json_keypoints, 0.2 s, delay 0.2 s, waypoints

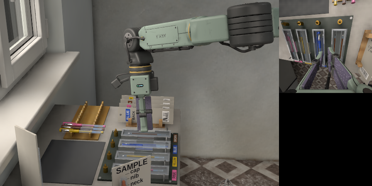R 632 222 56, -14 22 -97, 19 -95 -24, 14. Base. Camera 314 1298 633, 27 -88 -39, -96 -30 0
{"arm": {"points": [648.8, 196.0, 172.3, 628.8, 237.9, 60.4, 635.2, 205.9, 52.3]}, "base": [0.0, 0.0, 0.000]}

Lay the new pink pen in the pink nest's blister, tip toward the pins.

{"arm": {"points": [688.6, 164.5, 167.9, 668.8, 223.3, 63.8, 674.9, 192.9, 50.9]}, "base": [-0.1, 0.3, 0.000]}
